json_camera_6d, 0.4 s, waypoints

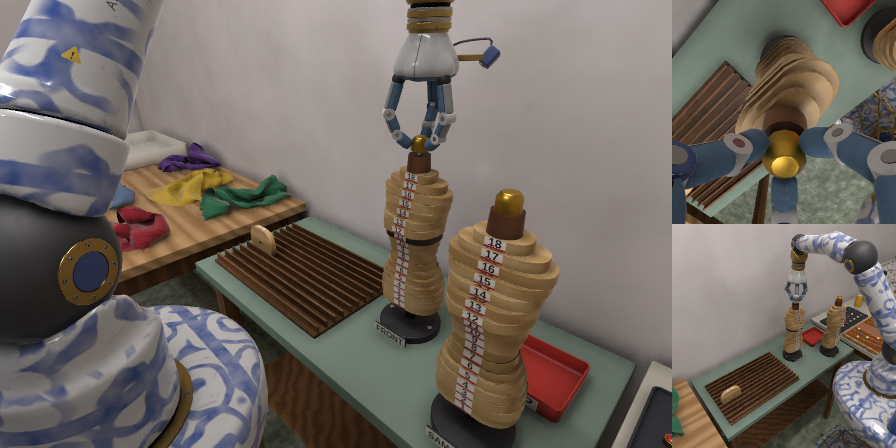R 131 -131 602, 3 89 45, -51 40 -76, 25, tips 0 -20 145, 18 10 145, -18 11 145. Base. Camera 1275, -4 -90 -44
{"arm": {"position": [0.131, -0.131, 0.602], "rotation": [0.859, 0.208, -0.467, -0.511, 0.402, -0.760], "gripper": 0.025, "thumb": [0.000, -0.020, 0.145], "index": [0.018, 0.010, 0.145], "middle": [-0.018, 0.011, 0.145]}, "base": [0.000, 0.000, 0.000]}

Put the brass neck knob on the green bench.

{"arm": {"position": [0.131, -0.130, 0.602], "rotation": [0.913, 0.161, -0.375, -0.407, 0.420, -0.811], "gripper": 0.006, "thumb": [0.000, 0.009, 0.127], "index": [-0.018, -0.010, 0.115], "middle": [0.018, -0.011, 0.116]}, "base": [0.000, 0.000, 0.000]}
